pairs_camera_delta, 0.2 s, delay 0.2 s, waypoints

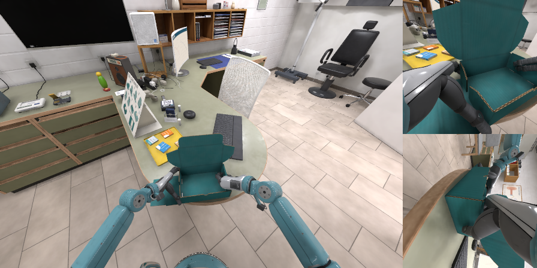R 109 202 640, -7 -4 100, -100 1 -7, 7, tips 14 35 124, 20 55 123, 4 57 124. L -87 242 625, 70 50 51, 3 70 -72, 96, tips 14 30 111, 18 -126 110, 4 -125 112. Base. Camera 1376, 0 -72 -70

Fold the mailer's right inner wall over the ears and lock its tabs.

R: position x=-2 y=+0 z=+10 rotation rx=+3.3 ry=-3.3 rz=+0.6 grip=+3 thumb thumb_x=+1 thumb_y=+1 thumb_z=-1 index index_x=+0 index_y=+3 index_z=+0 middle middle_x=+0 middle_y=+3 middle_z=+0 | L: position x=+3 y=+1 z=+0 rotation rx=-0.1 ry=+0.3 rz=+0.5 thumb thumb_x=+1 thumb_y=+0 thumb_z=+1 index index_x=+3 index_y=+3 index_z=+2 middle middle_x=+0 middle_y=+0 middle_z=-1 | base forward=+0 left=+0 turn_left=+0.0
